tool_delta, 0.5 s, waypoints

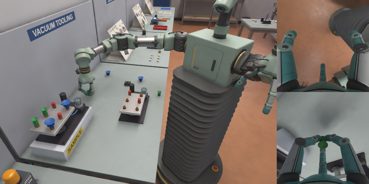R -297 633 888, 0 100 0, 95 0 32, 12, tips 0 -14 145, 12 7 145, -13 7 146. L 424 354 489, 0 100 0, -62 0 78, 142, tips 0 82 147, 71 -41 147, -71 -41 147. Base. Camera 700, 0 57 82, 100 -1 0

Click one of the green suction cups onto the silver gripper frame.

R452551409500501516488t500511494i485492491m515492491 L500500500500500500500 B500500500
